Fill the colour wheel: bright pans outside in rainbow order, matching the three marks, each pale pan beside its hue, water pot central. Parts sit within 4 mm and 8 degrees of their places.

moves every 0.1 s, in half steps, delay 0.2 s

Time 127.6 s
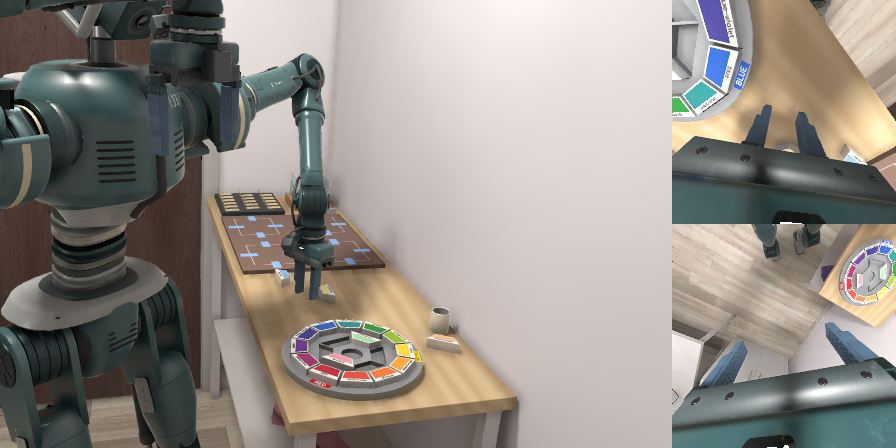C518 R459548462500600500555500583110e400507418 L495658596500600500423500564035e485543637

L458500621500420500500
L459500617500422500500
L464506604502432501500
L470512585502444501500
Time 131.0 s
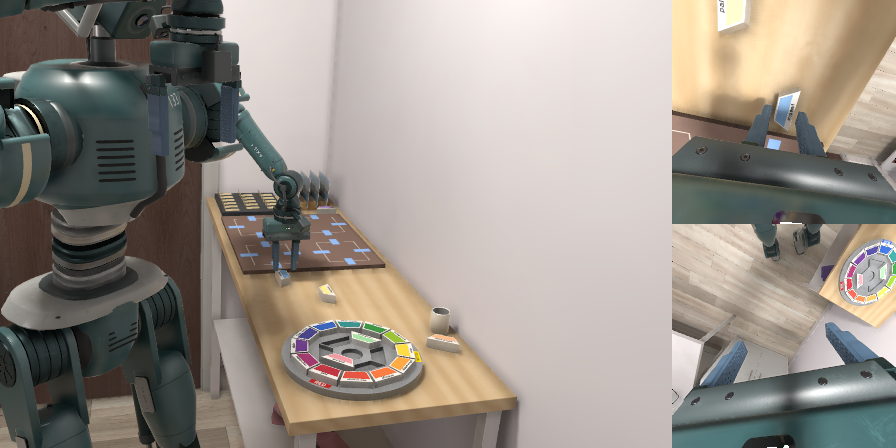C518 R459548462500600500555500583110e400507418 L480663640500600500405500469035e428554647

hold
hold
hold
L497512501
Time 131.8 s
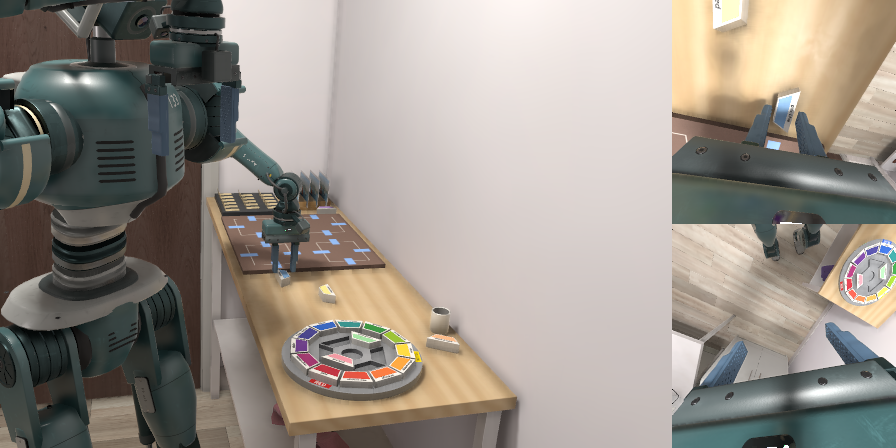C518 R459548462500600500555500583110e400507418 L480665640500600500405500469035e420565644

L500506500500500500487e515488506
L498502499e513486505
L500502500e511488504
Le507492503
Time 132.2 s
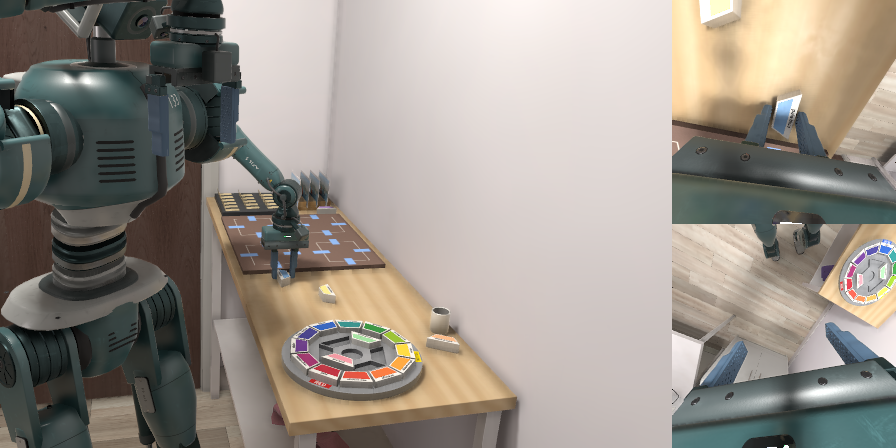C518 R459548462500600500555500583110e400507418 L480669640500600499405500469032e424563645

hold
L500504500500500500495
hold
hold
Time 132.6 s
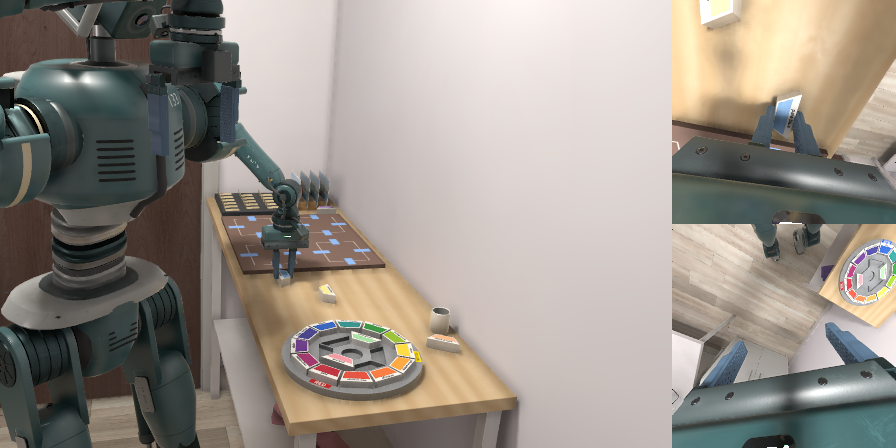C518 R459548462500600500555500583110e400507418 L480669640500600500405500470026e426561646

hold
L500494500
L500484500e507478503
L500472500e515458506
Re499496502 L501462498e517448505
L504460489500504500500e523448503
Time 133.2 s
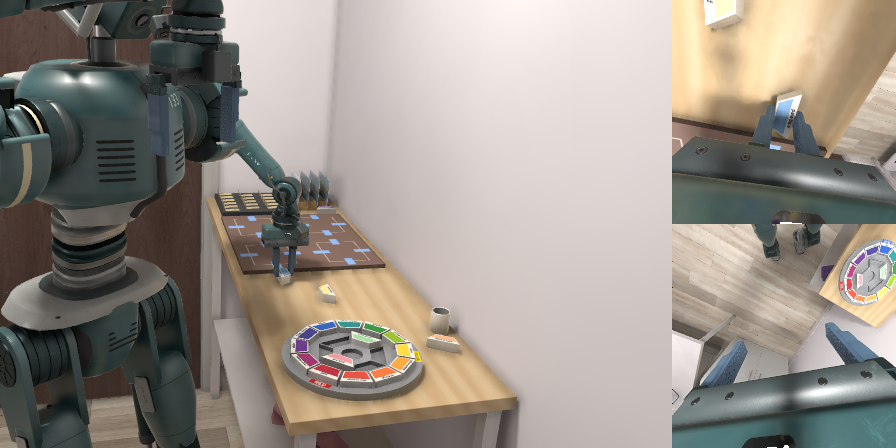C518 R459548462500600500555500583110e400507418 L480666640500600500405500469026e427559646

L510462474500512500500e527448502
L521466453500522500500e546452503
L529474434500530500500e563460504
L538486412500540500500
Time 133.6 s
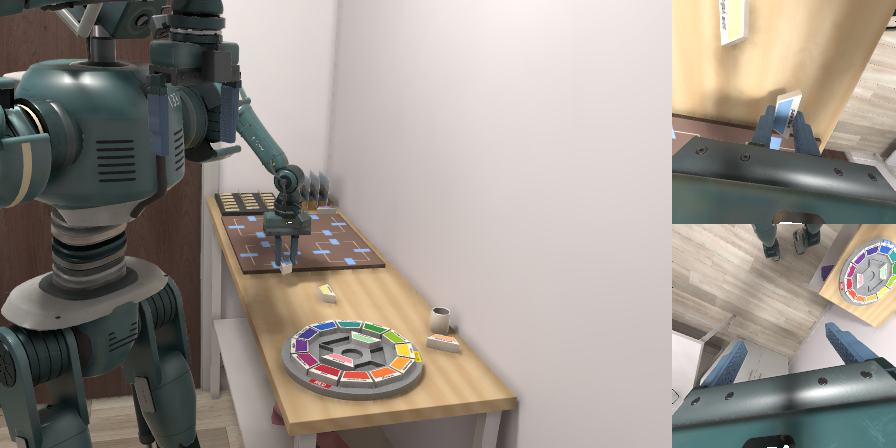C518 R459548462500600500555500583110e400507418 L481658637500600500403500475026e432548647

L544496395500548500500
L547498389500550500500
L546500391498550499500e593536494
L548500392498552499500e598540488
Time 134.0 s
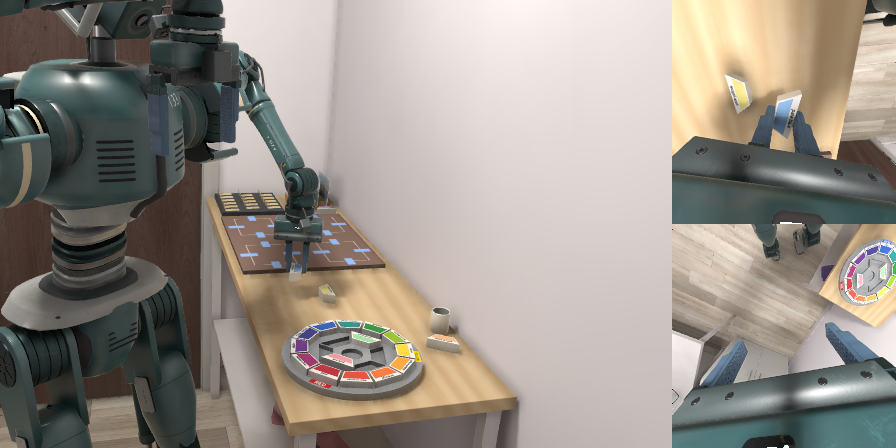C518 R459548462500600500555500583110e400507418 L490655616500600500400500507026e447545648

L549500390500552500500e608542477
L547500389500550500500
L547500389498550499500
L546498391498552499500
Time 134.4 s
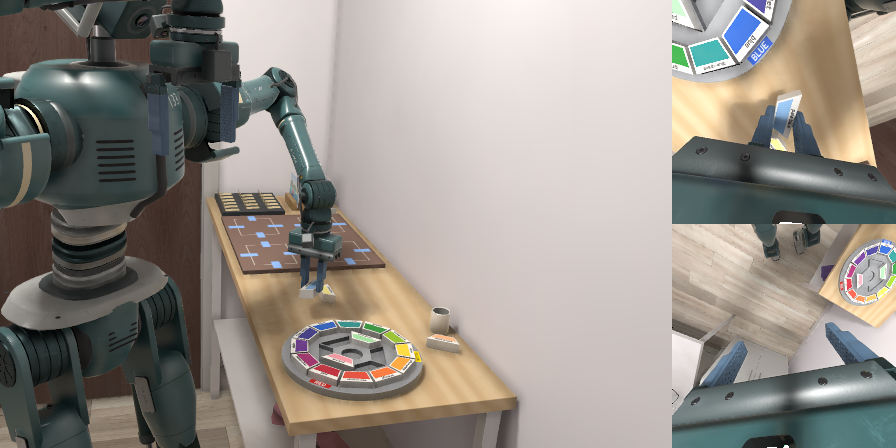C518 R459548462500600500555500583110e400507418 L499655595500600500409500540026e469553645

L545500393500550500500
L542504407500542500500
L532508425498534499500
L523510449498524499500
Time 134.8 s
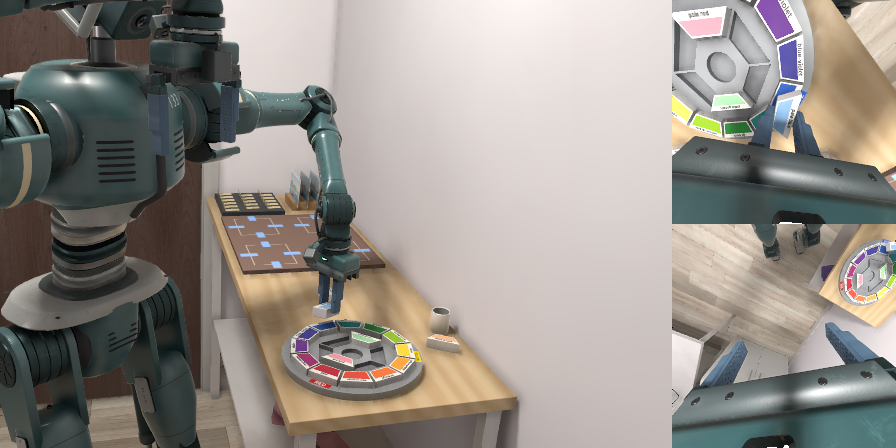C518 R459548462500600500555500583110e400507418 L510655568500600500433500575026e493560632

L512510470500516500500
L505512487e516502483
L501512496e508500490
L502510501e505500493
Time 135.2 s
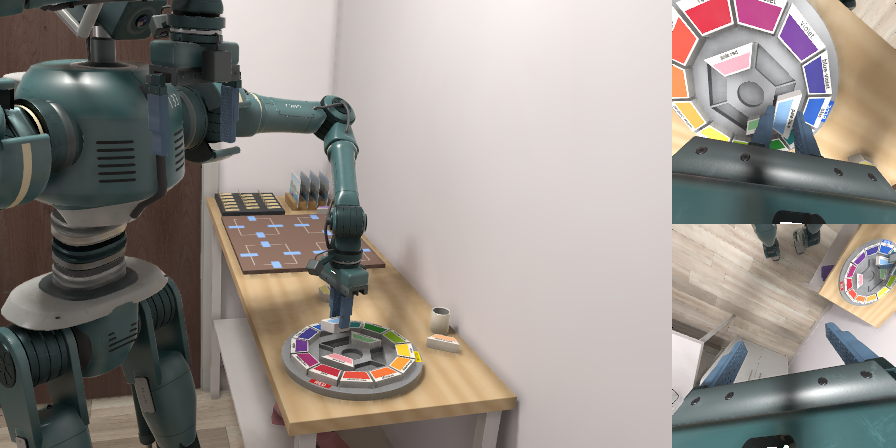C518 R459548462500600500555500583110e400507418 L515658558500600500447500585026e504564622

L499508502
hold
hold
hold
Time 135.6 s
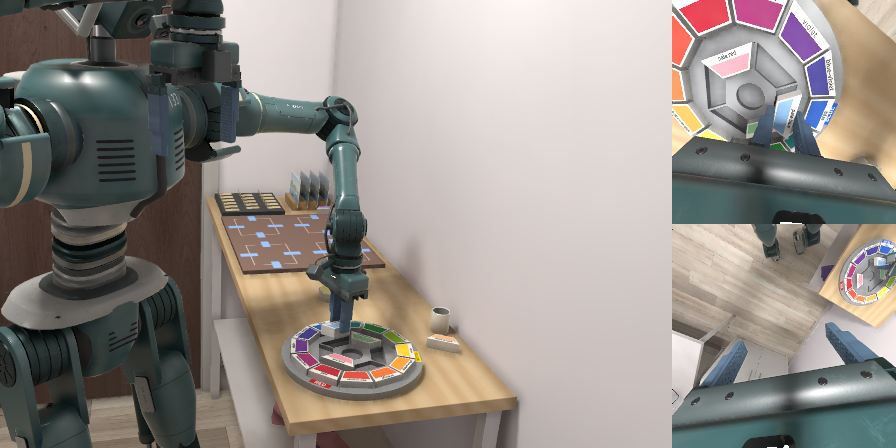C518 R459548462500600500555500583110e400507418 L515660558500600500447500585026e505564620

L501506498
L501512498
L501516498
L500518500
L500520500
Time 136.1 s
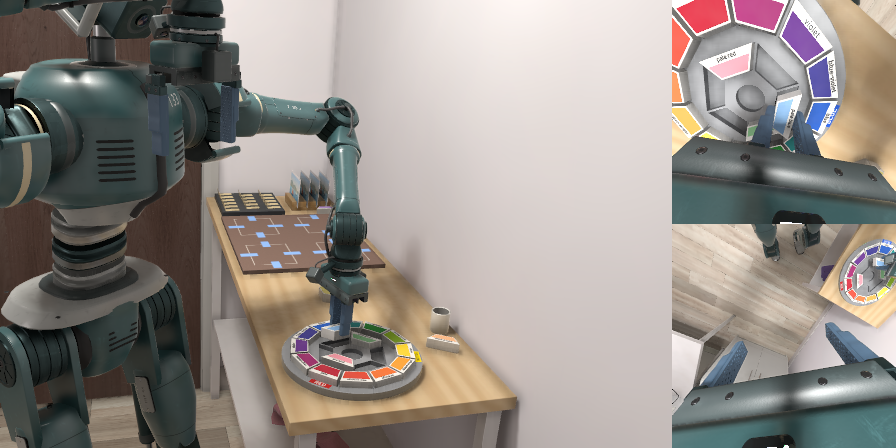C518 R459548462500600500555500583110e400507418 L515661558500600500447500585026e506564620

L500518500
L500514500
L500512500
hold
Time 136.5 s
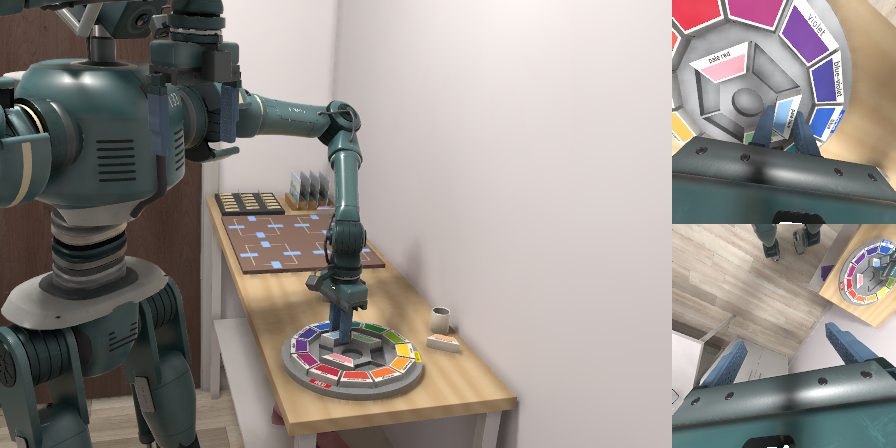C518 R459548462500600500555500583110e400507418 L515665558500600500447500585026e507566618

hold
hold
L500500500500500500510
L500500500500500500509
L500498500
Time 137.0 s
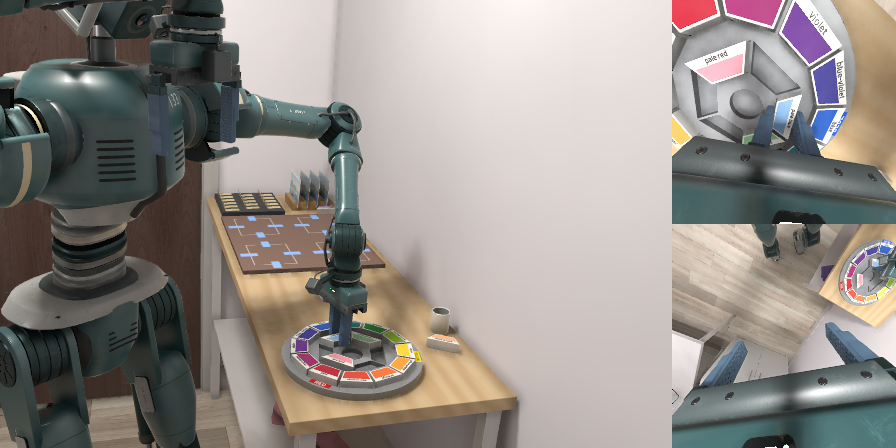C518 R459548462500600500555500583110e400507418 L515667558500600500447500585026e507566617

hold
L500496500
L500488500
L500480500
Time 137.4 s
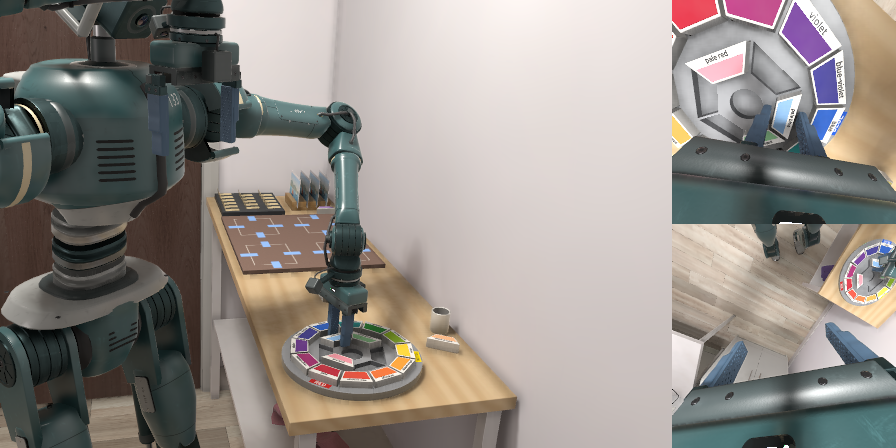C518 R459548462500600500555500583110e400507418 L515666558500600500447500585036e507566617

L502474501
L501470507500496500500
L497470518500488500500
L495478539500476500500
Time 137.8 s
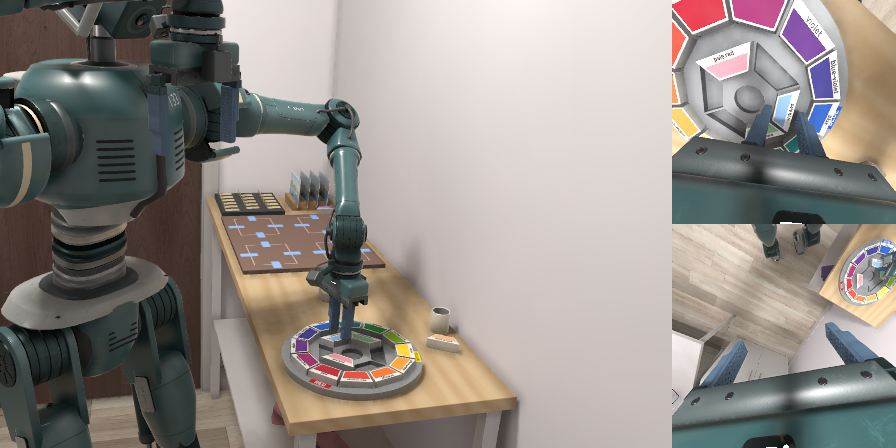C518 R459548462500600500555500583110e400507418 L515662558500600500446500584035e506565619

L493492560500464500500
L489500582500452500500
L487500602500438500500
L486500615502430501500
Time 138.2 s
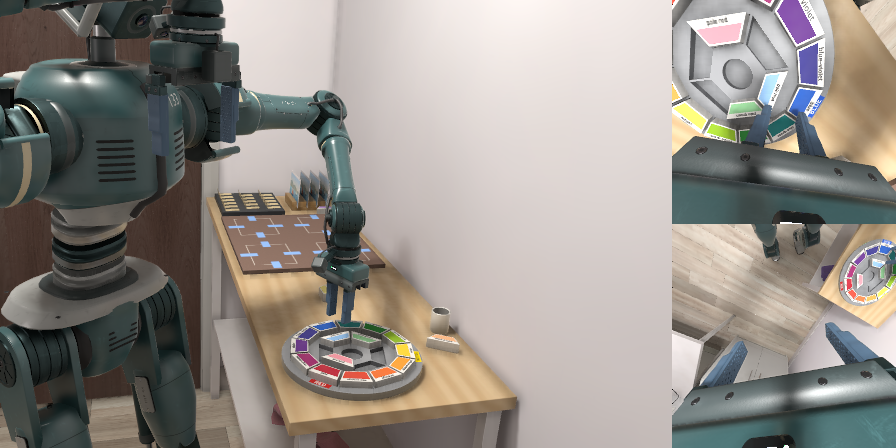C518 R459548462500600500555500583110e400507418 L514658568500600500429500571035e499562627

L485500619502428501500e409472556
L485502617500428500500e408476547
L487502618500428500500e410480537
L489504608500434500500
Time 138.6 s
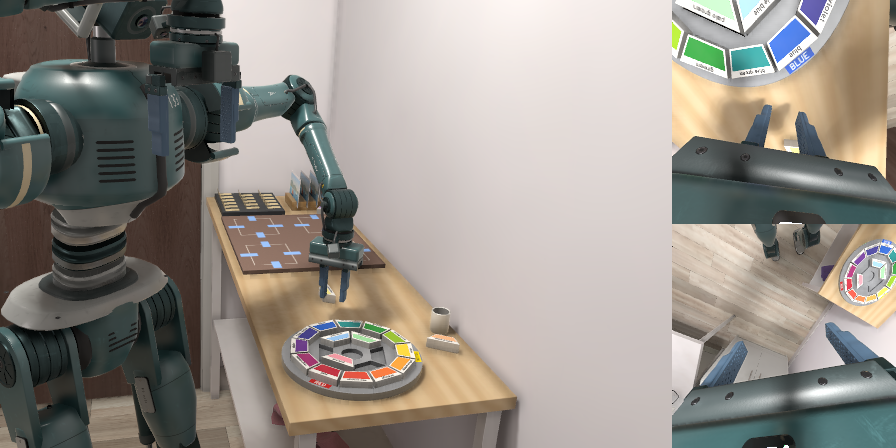C518 R459548462500600500555500583110e400507418 L511658593500600500403500526035e481556640

L489510591502446501500
L492512568502460501500
L495512543500474500500
L497512525500486500500
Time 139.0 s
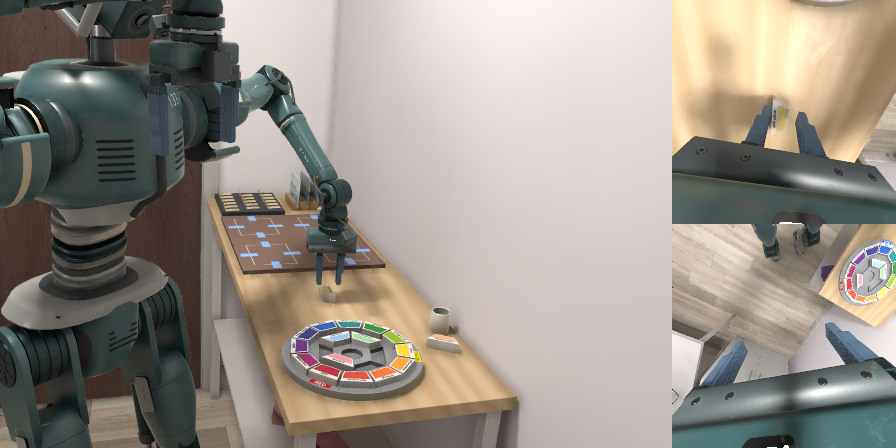C518 R459548462500600500555500583110e400507418 L508659615500600500402500480035e465552646

L498512510
L502512501
L503510499500500500500
hold
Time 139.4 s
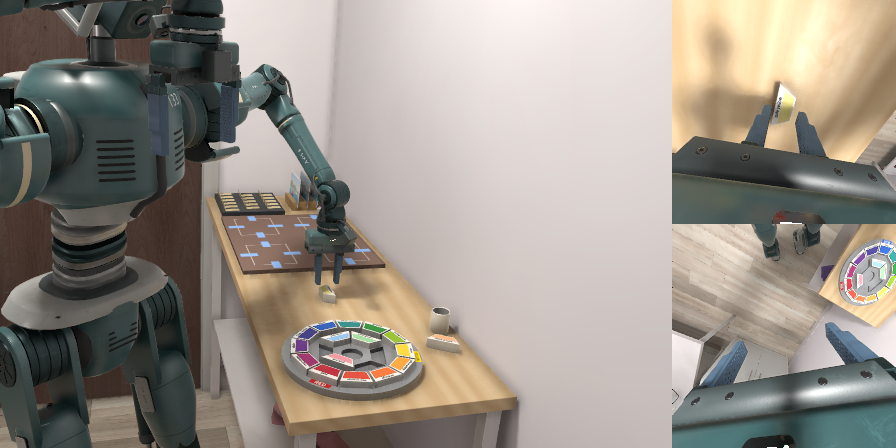C518 R459548462500600500555500583110e400507418 L508662620500600500404500471035e464552647

hold
hold
L498510499
L498522499
L500526500
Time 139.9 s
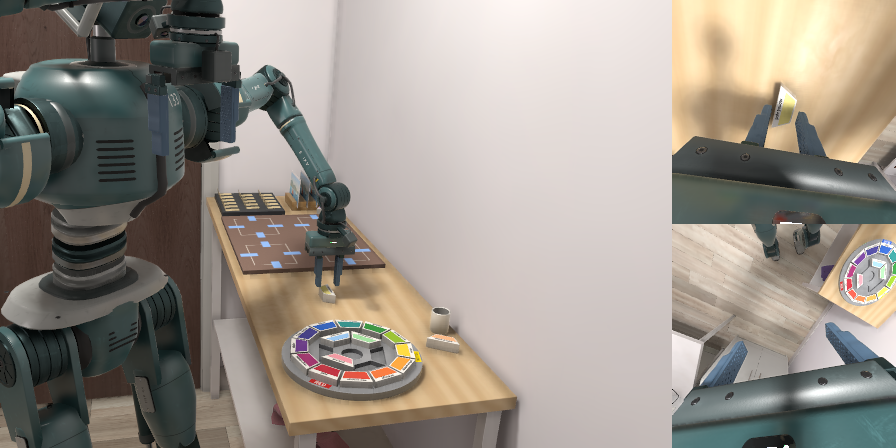C518 R459548462500600500555500583110e400507418 L508663620500600500404500471035e465552646

L500522500
L500514500
L500508500500500500487e516500493
L500504500
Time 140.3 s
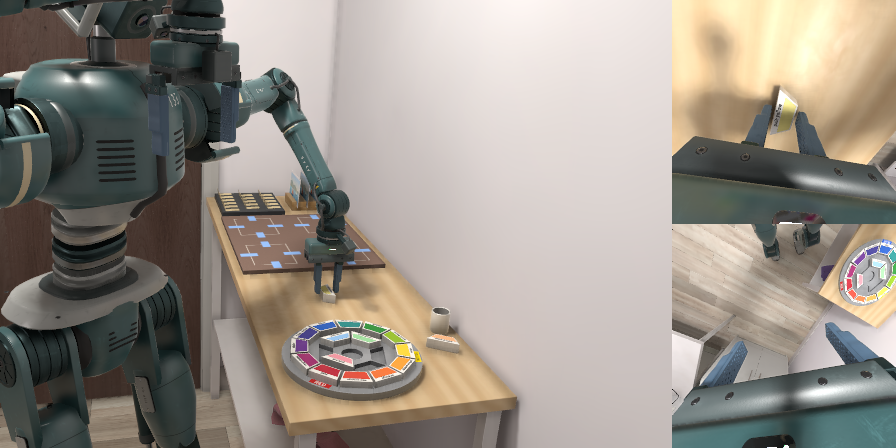C518 R459548462500600500555500583110e400507418 L508668620500600500404500471035e469553645

hold
L500500500
hold
L500500500500500500495
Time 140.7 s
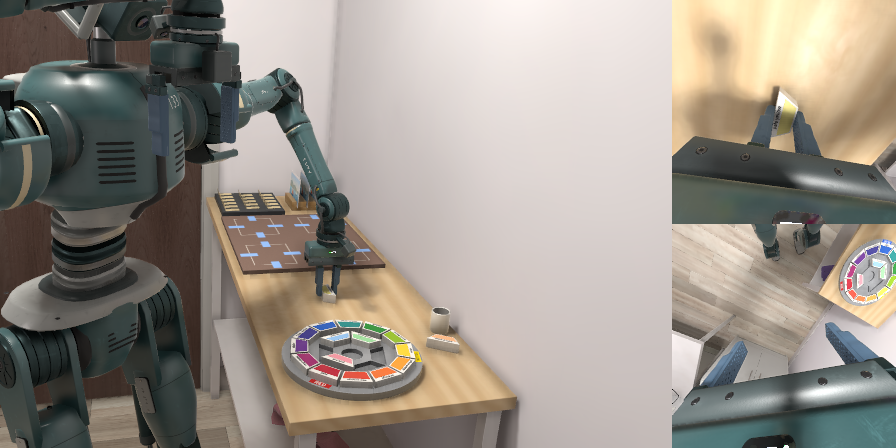C518 R459548462500600500555500583110e400507418 L508669620500600500404500471026e471553644

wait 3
L500492500
L500482500
L500470500
L501462498
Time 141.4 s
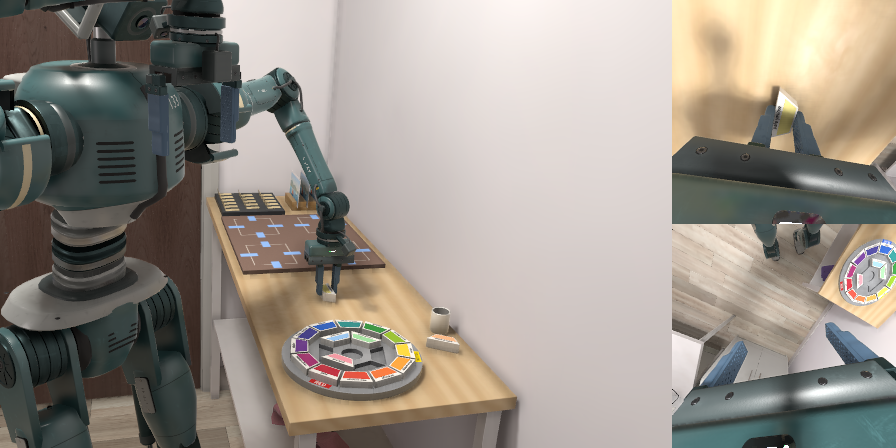C518 R459548462500600500555500583110e400507418 L508668620500600500404500471026e471553645

L503460488
L510462474500502500500
L519466452500506500500
L526474431500508500500
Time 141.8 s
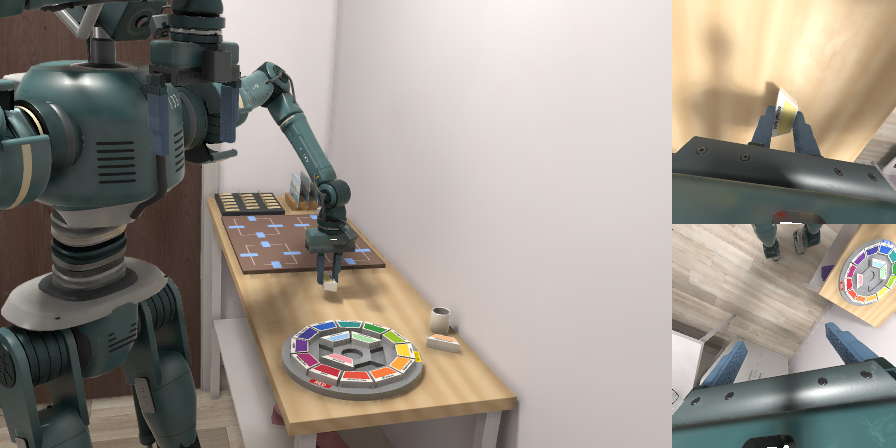C518 R459548462500600500555500583110e400507418 L508660618500600500404500471026e465550646

L534486410500510500500
L541496394500510500500
L544500386500512500500
L544500386500512500500
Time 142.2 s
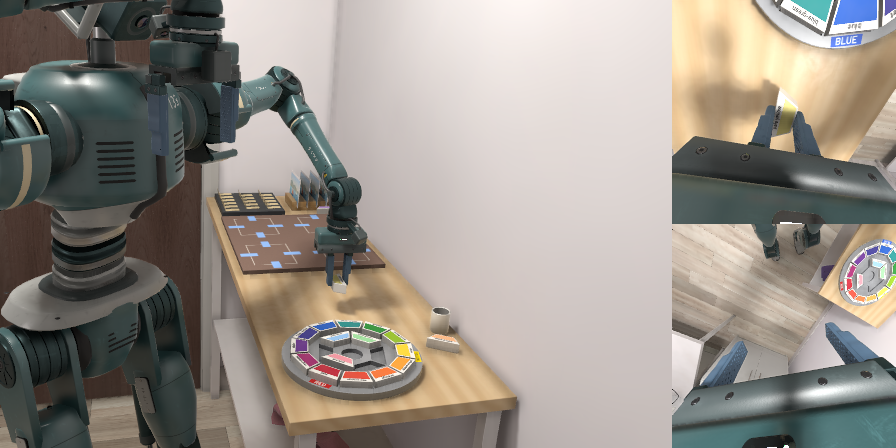C518 R459548462500600500555500583110e400507418 L514655602500600500403500477026e472552644

L543500388500512500500
L543500388500512500500e592526433
L543500388500512500500
L542498390498512499500
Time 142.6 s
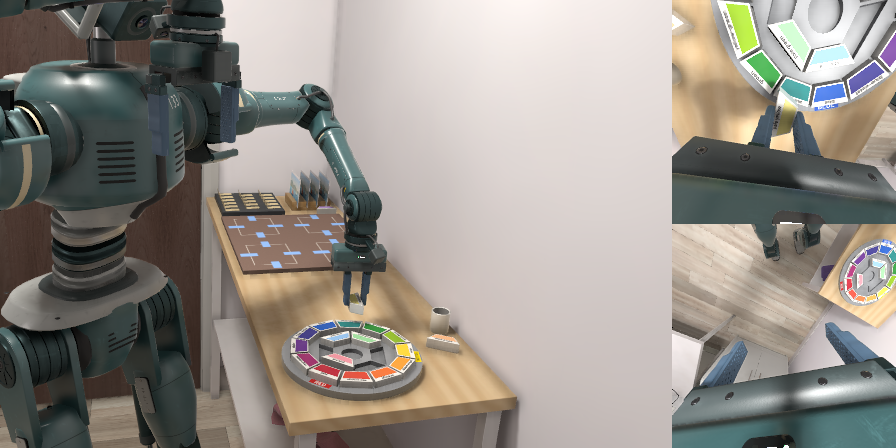C518 R459548462500600500555500583110e400507418 L524655576499600500401499486026e491559634

L535504402498510499500
L530508421501508498500
L519510447
L513510468498502499500
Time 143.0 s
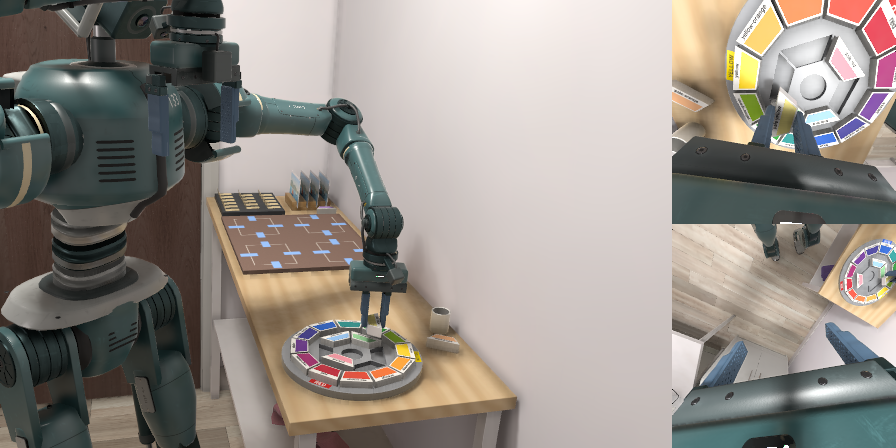C518 R459548462500600500555500583110e400507418 L532656554500600500400500494026e508564617

L505512487
L501512496
L499510502
L499508502
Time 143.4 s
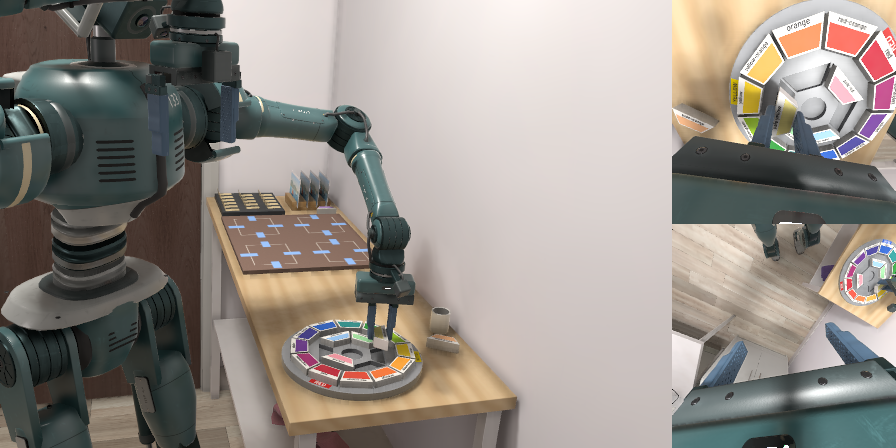C518 R459548462500600500555500583110e400507418 L535658548500600500400500496026e512566609

L500504500
hold
hold
L501506498
L501514498500502500500
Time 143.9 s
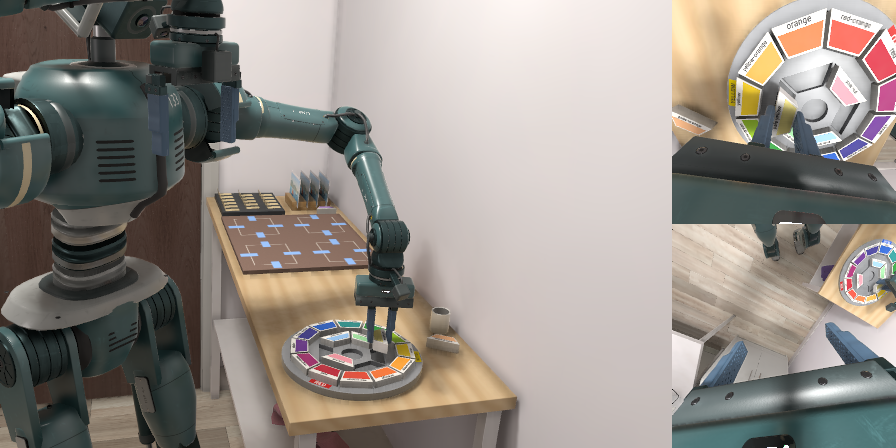C518 R459548462500600500555500583110e400507418 L535660548500600500400500496026e513567609

L499520497
L498522499
L500520500
L500518500
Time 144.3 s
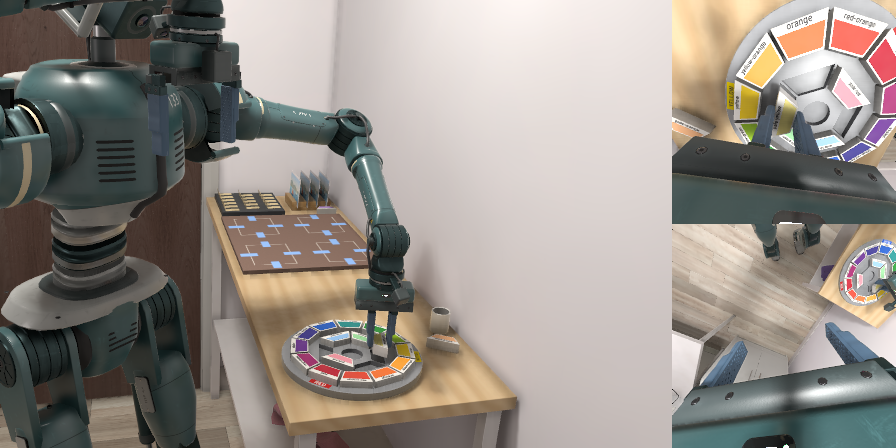C518 R459548462500600500555500583110e400507418 L535662547500600500400500497026e513568608

L500514500e507498488
L500512500e506496490
Le501502496
hold
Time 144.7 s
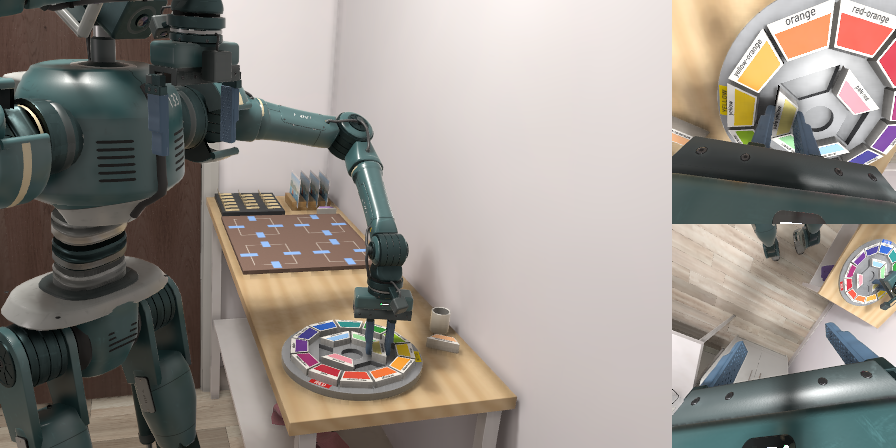C518 R459548462500600500555500583110e400507418 L534667548500600500400500497026e514569606

hold
hold
L500502500500500500510
L500500500500500500509
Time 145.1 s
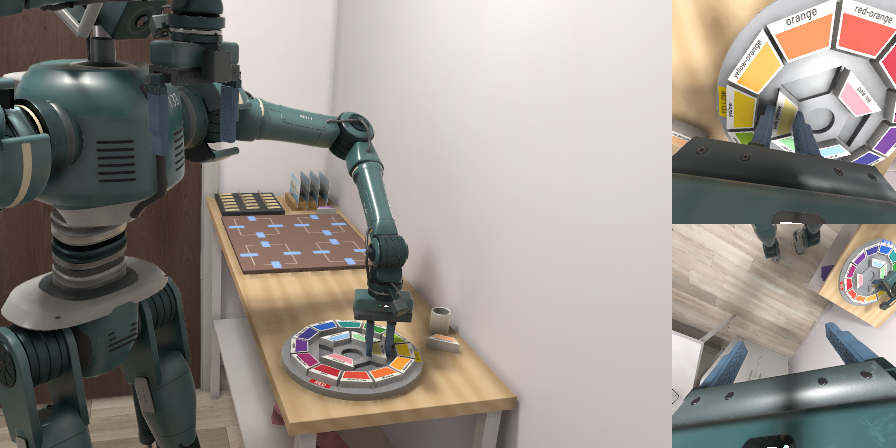C518 R459548462500600500555500583110e400507418 L535667547500600500400500497026e514569606

hold
hold
L500498500
L500492500
L502484501
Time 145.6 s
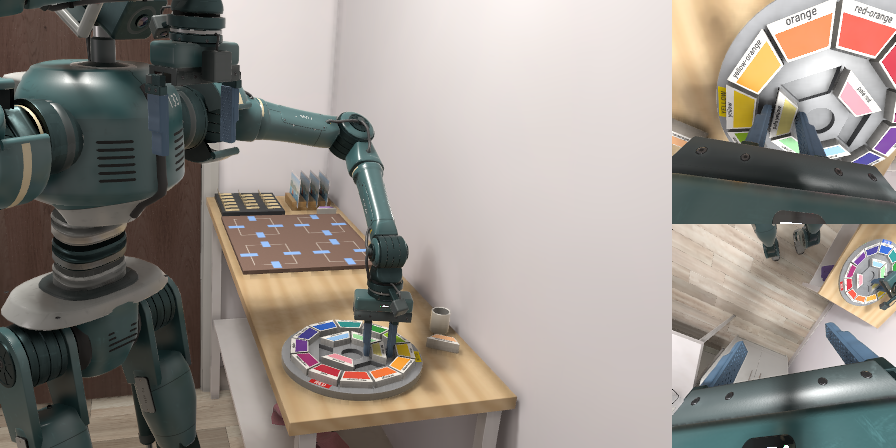C518 R459548462500600500555500583110e400507418 L535667547500600500400500497035e514569606

L502476501
L499470502502500501508
L499466513502506501500
L503464529502512501500
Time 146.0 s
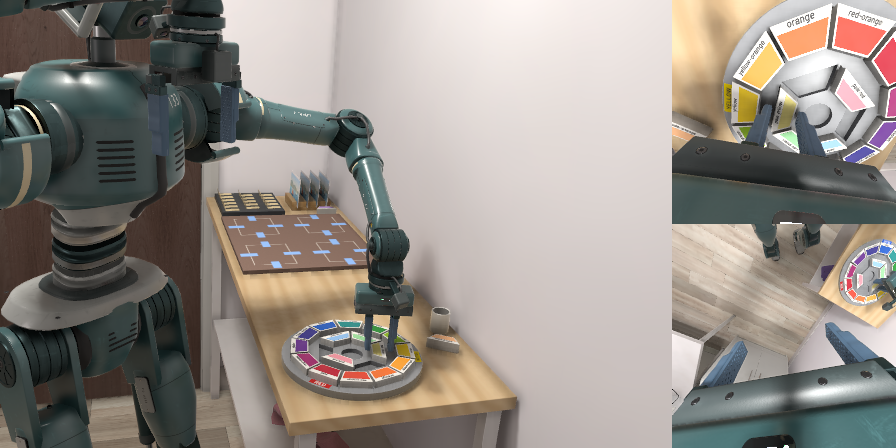C518 R459548462500600500555500583110e400507418 L535664548500600500400500497035e514568607

L505466556504522501500
L507470580506530502500
L507480606507540505500
L510488625509548506500
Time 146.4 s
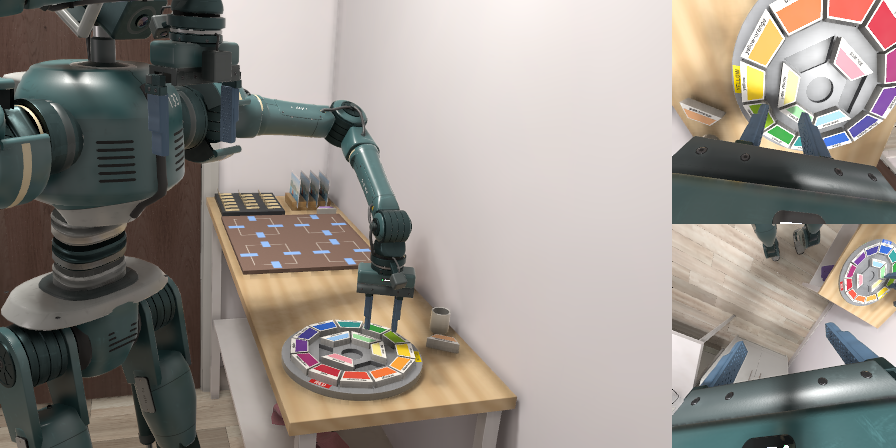C518 R459548462500600500555500583110e400507418 L536655557500600502400499509043e510564613

L511496634509550506500
L510500636508552507500
L511500634510552508500
L511500634510552508500
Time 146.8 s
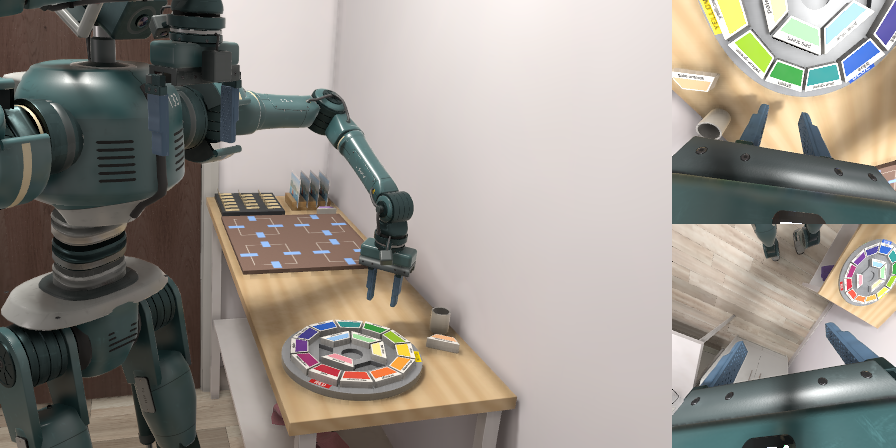C518 R459548462500600500555500583110e400507418 L537653584497600509410494542043e499561627

L511502634507552509500
L511500634506552511500
L511500634508552512500
L512500630508550512500
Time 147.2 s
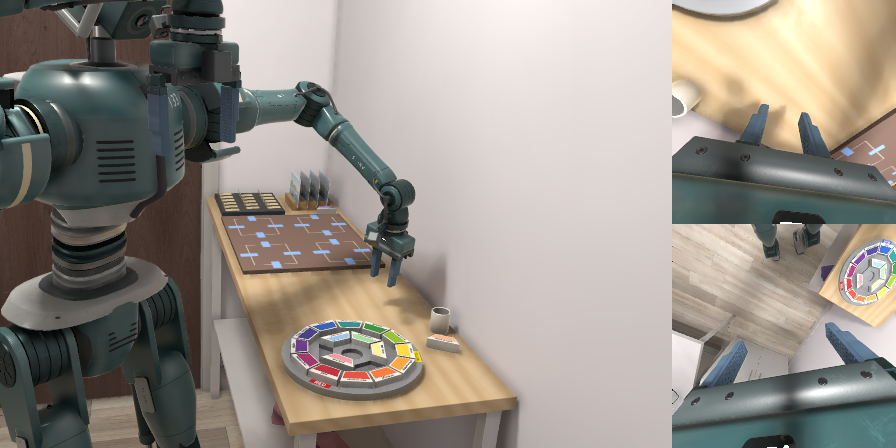C518 R459548462500600500555500583110e400507418 L540653613495599516433485573043e489558635

L510500614506544511500
L508500592505536509500
L503500562504524506500
L502500538502514505500
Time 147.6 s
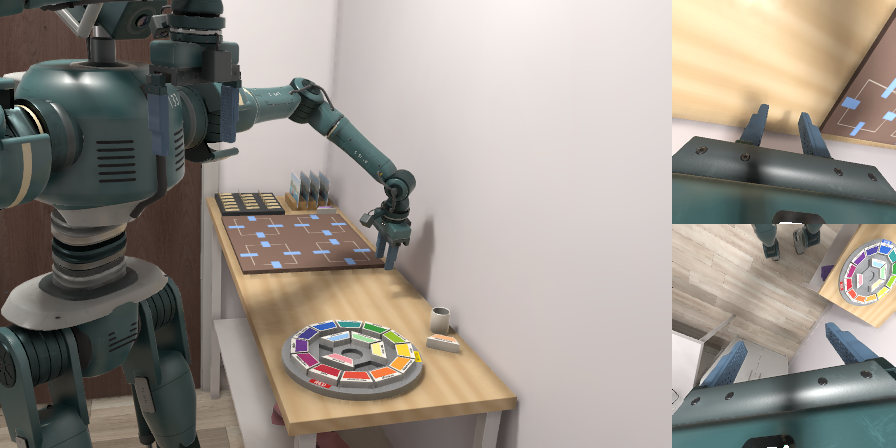C518 R459548462500600500555500583110e400507418 L542653640493597523463476590043e485557638

L501500518501508503500
hold
hold
hold
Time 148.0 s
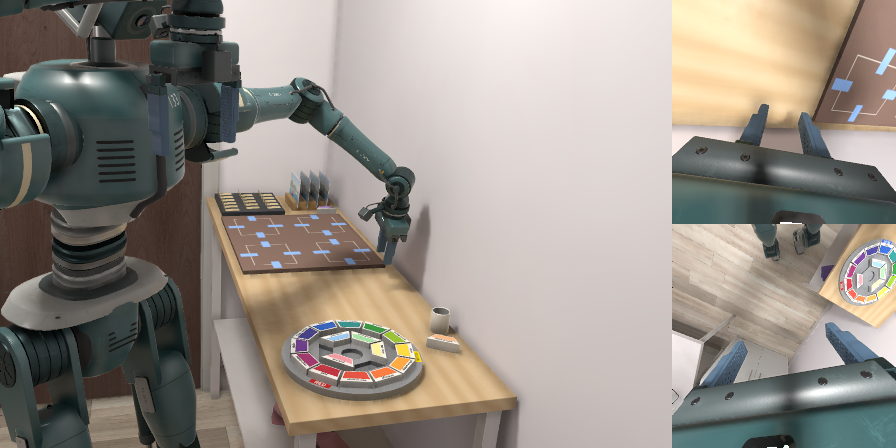C518 R459548462500600500555500583110e400507418 L543653647492597525473474593043e486557638

hold
B499501500
B496503500
B491507500
B486511500
B482514500
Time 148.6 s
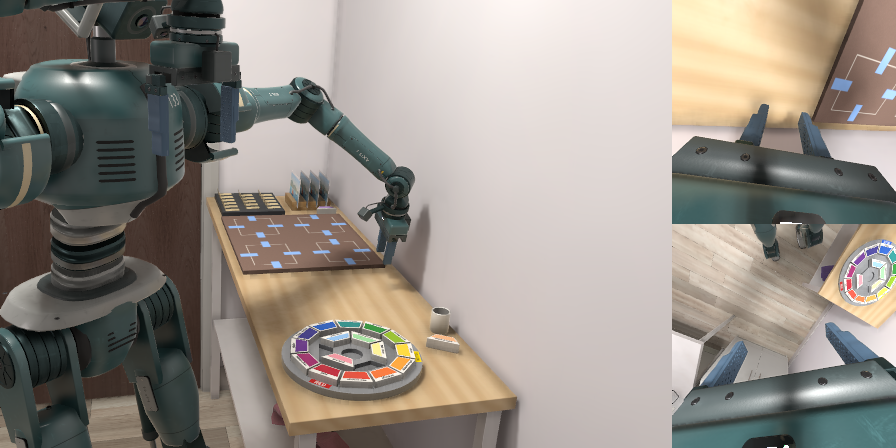C518 R459548463500600500555500583110e400507419 L542653648492597525473474593043e485557639

B478518500
B474521500
B470524500
B467527500
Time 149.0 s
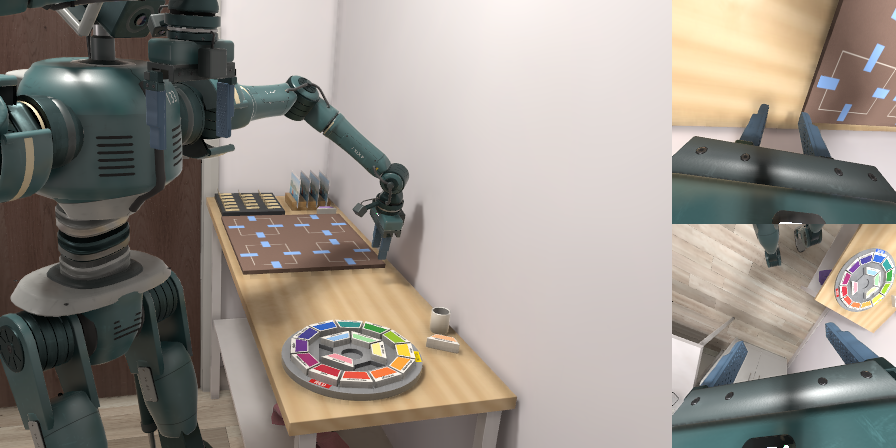C518 R456548472500600500555500583110e397507428 L539653657492597525473474593043e482557648

B463529500
B460531499
B458534499
B457535500
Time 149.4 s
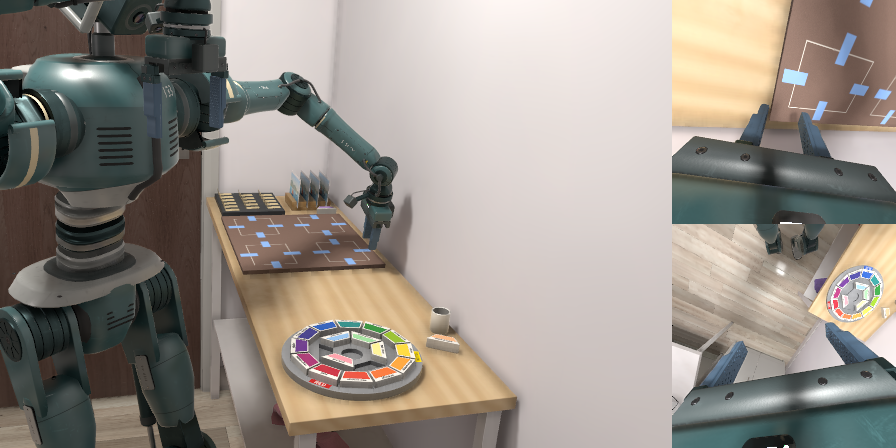C518 R451548489500600500555500583110e391507445 L534653674492597525473474593043e477557665

B455536500
B453537500
B452539500
B452539500
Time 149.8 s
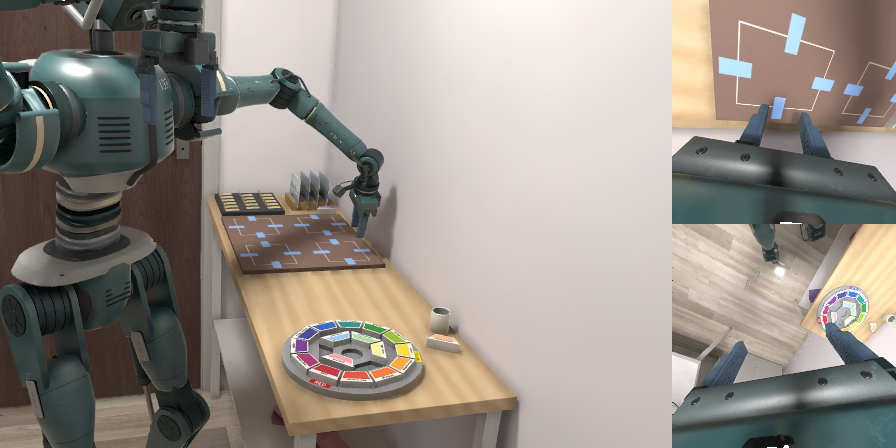C518 R443548513500600500556500583110e383507469 L526653697492597525473474593043e469557688

B452538499
B453538499
B454537500
B455536500
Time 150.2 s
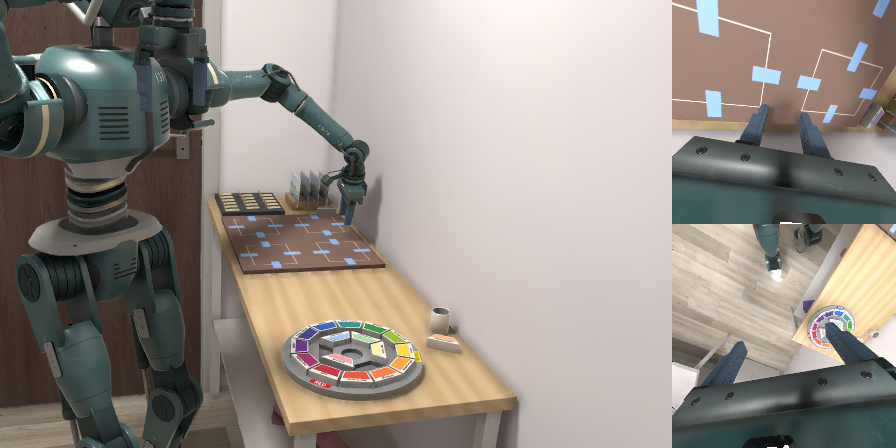C518 R435548539500600500556500583110e375507495 L518653723493597525473474593043e461557714

B456535500
B459533500
B462531500
B465528499
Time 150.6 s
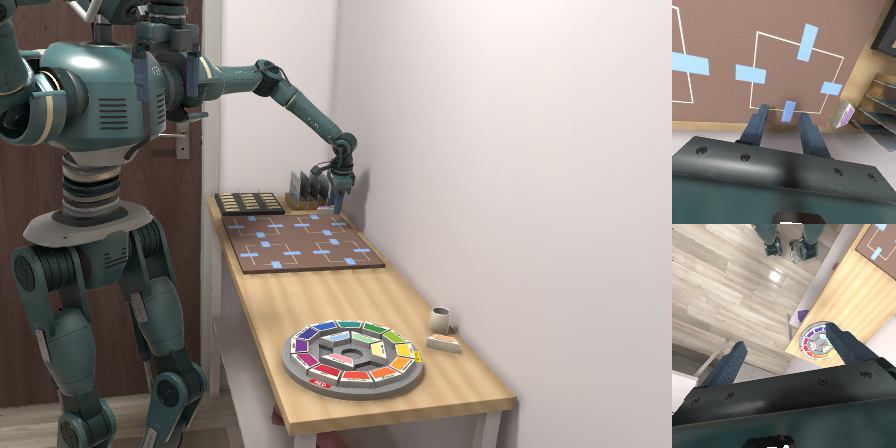C518 R427548563500600500556500583110e367507519 L510653747493597525473474593043e453557738

B468525499
B471522500
B475520500
B479517500
